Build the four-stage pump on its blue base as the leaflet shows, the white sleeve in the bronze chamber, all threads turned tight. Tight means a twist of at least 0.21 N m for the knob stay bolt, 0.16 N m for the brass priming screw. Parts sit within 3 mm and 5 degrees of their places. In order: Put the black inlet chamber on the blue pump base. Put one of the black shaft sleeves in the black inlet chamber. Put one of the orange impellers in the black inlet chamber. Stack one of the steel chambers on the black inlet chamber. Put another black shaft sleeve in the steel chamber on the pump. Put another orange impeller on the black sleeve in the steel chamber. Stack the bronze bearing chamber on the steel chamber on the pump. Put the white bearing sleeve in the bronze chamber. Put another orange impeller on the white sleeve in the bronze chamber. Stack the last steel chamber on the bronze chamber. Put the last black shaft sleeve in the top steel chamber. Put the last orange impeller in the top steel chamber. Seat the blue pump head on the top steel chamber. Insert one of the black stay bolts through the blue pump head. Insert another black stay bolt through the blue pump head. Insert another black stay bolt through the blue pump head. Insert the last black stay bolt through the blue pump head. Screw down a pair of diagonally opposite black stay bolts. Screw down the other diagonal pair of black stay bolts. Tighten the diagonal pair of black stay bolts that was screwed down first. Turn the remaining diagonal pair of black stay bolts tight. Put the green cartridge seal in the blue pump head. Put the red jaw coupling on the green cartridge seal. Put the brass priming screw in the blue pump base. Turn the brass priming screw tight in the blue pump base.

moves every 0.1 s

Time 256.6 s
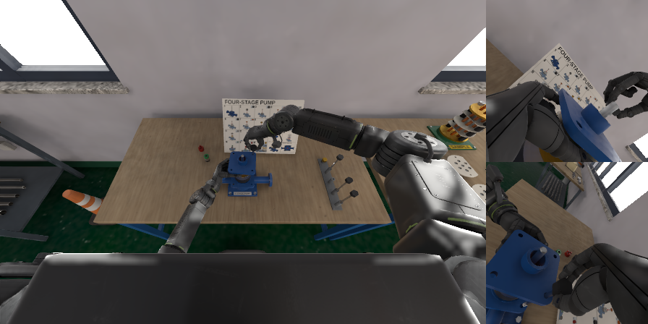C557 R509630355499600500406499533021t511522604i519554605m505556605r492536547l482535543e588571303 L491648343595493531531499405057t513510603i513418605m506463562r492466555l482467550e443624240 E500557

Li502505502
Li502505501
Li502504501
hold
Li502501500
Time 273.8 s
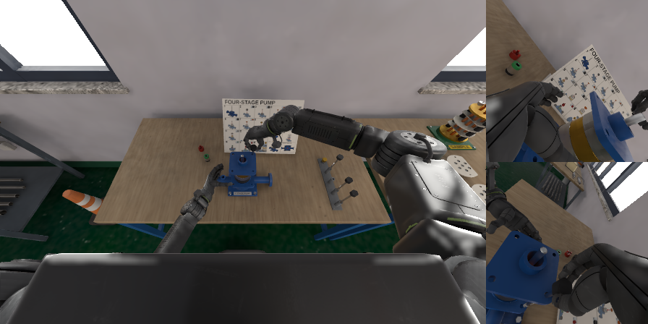C557 R509631355499600500406499533020t513522604i519554606m505556605r492536547l482535543e588572303 L480654336590497544542476412081t513521597i518401598m503400599r489400597l476403579e433623229 E500557

hold
Rt501521493m501491496
hold
hold
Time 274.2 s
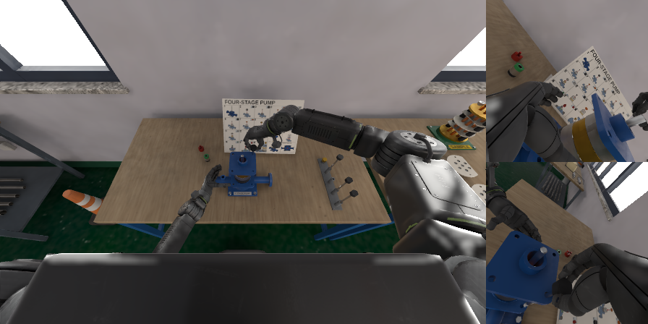C557 R509631355499600500406499533020t512522604i519554606m506556605r492536547l482535543e588571303 L478654335590497544542476412081t513521597i518401598m503400599r489400597l476403579e432622229 E500557

R500505499
R500510499501500501500
R500513499
R500513499
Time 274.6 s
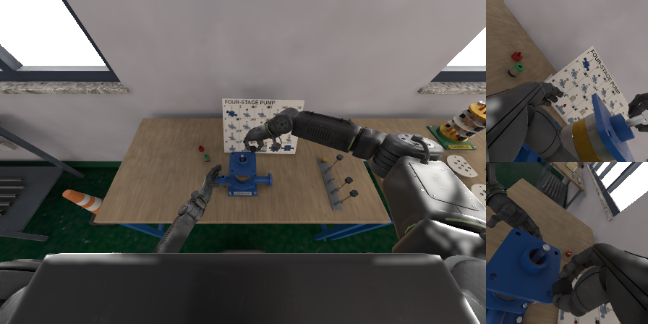C557 R509633355498600500406498533020t511522604i519554605m506556605r492536547l482535543e587573303 L479654335590497544542476412081t513521597i518401598m503400599r489400597l476403579e432622229 E500557

R500511499t503521494
R500509499
R499507499
R499506499
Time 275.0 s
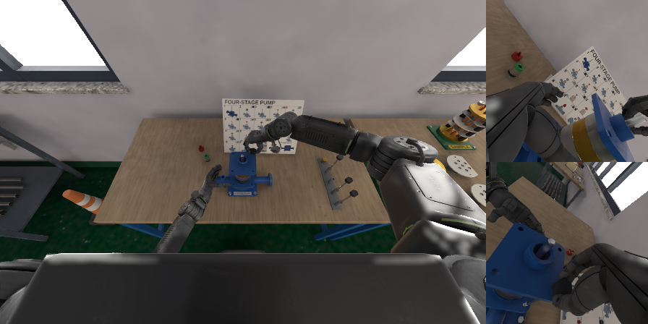C557 R509637355498600500406498533021t512522605i519554605m506556605r492536547l482535543e587575302 L479654335590497544542476412081t513521597i518401598m503400599r489400597l476403579e432622229 E500557

hold
hold
hold
hold
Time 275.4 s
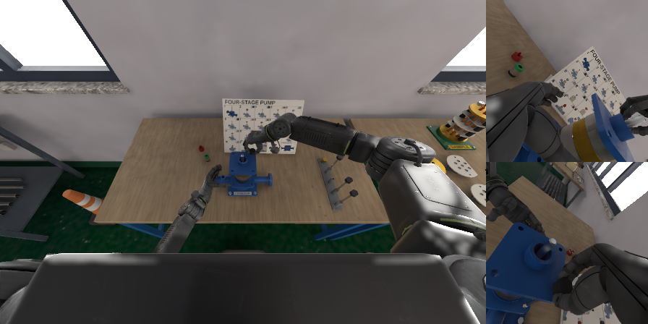C557 R508637355498600501406498533020t512523604i520555606m506557605r492536547l482535543e586575303 L479654335590497544542476412081t513521597i518401598m503400599r489400597l476403579e432622229 E500557

L491498495t500495503i500504503m500505503r500506504l500505504
Rt503520493m499489496 L482495491t500490506i500510506m500511506r500512506l500510507e489496490
L474491488t500489506i500511506m500511506r500513505l500510507e482494487
L471486490i500513505m500511504r500513502l500510506e477492487
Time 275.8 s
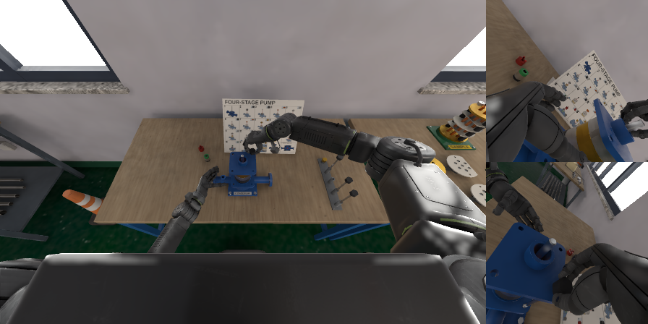C557 R508637355498600501406498533020t513523604i520555606m506557605r492536547l482535543e586575303 L473652332590497544542476412081t513512603i518410604m503410605r489412602l477414587e429621227 E500557

L470478495t500492502i500511502m500511501r500507501e471490491
L470468501t500489501i500508501m500510500r500505500l500504502e466488496
L469458507i500505500m500504500r500505500l500503501
L468450512i500503500m500503500l500502501
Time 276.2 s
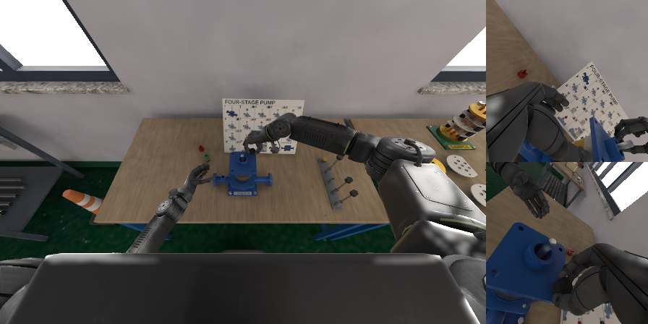C557 R508637355498600501406498533020t513523604i520555606m506557605r492536547l482535543e586575303 L462641333590497544542476412068t513500604i518421605m503420605r489420602l477420590e418617224 E500557

L468445515t500497500i500503500m500502500
L468444515t499500500i500501500m500502500
L468443515
L467443515
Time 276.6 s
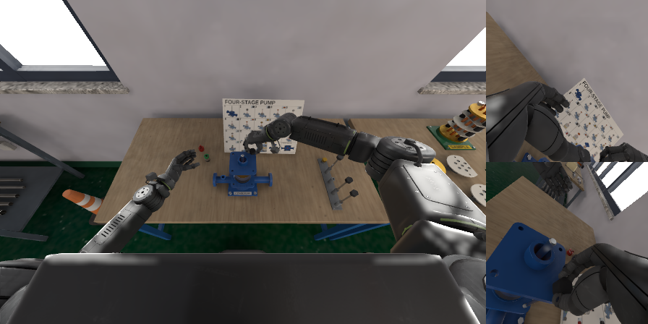C557 R509637355498600501406498533020t513523604i519555606m506557605r492536547l482535543e587575303 L451623338590497544542476412065t512500604i518422605m503422605r489421602l477420590e399607229 E500557

L467442516
L467443516
L468443516
L468443515
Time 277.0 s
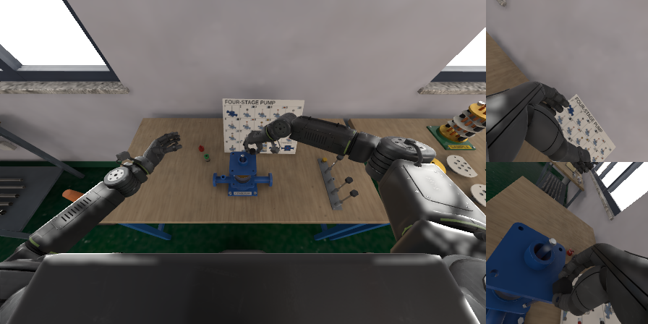C557 R509637355498600500406498533020t513523604i519555606m506557605r492536547l482535543e587575303 L440604344590497544542476412065t512500604i518422605m503422605r489421602l477420590e384591235 E500557

L470445515
L472449513
L477457511
L482467508
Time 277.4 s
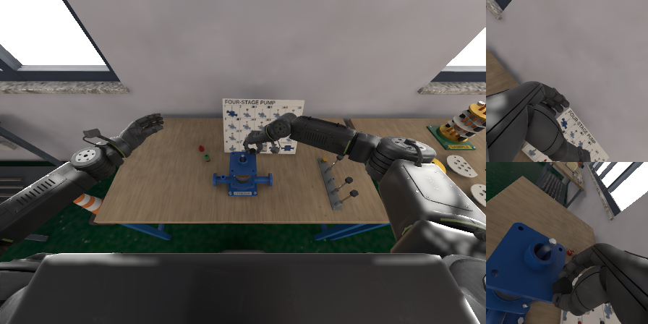C557 R509637355498600500406498533020t513523604i519554606m506557605r492536547l482535543e587575302 L430588348590497544542476412065t512500604i518422605m503422605r489421602l477420590e376576239 E500557

Rt504520494 L490480505
L495490502
hold
hold
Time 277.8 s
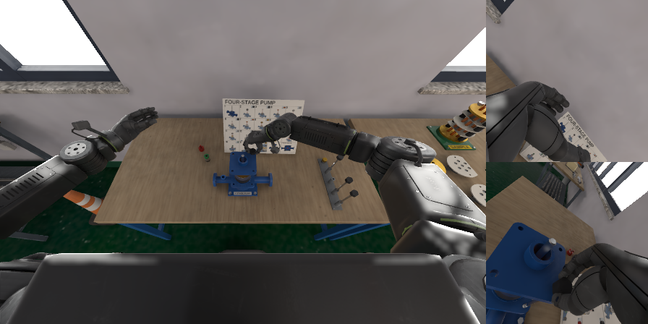C557 R509637355498600501406498533020t513522604i519554605m506556605r492536547l482535543e587575302 L428585349590497544542476412065t512500604i518422605m503422605r489421602l477420590e375572240 E500557

hold
hold
hold
L503499498
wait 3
